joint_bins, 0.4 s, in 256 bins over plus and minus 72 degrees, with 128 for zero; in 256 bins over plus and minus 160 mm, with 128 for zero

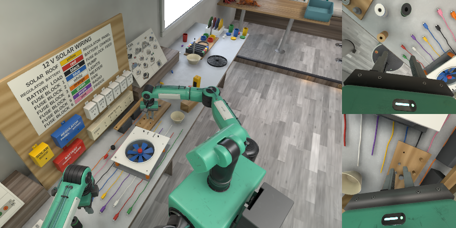R joints 90 35 -95 70 92 -85 -101, 727 -274 83, 0 0 -100, 70 72 0, 21. L joints 118 73 -97 129 109 -100 -74, 409 333 253, 0 1 -100, 76 -65 -1, 56. Torso joints 588. Base. Camera -97 416 1160, 48 -52 -70, -73 -68 1

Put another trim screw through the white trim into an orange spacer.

127 128 128 128 128 128 128 48 128 128 128 128 128 128 128 131 128 128 128 128
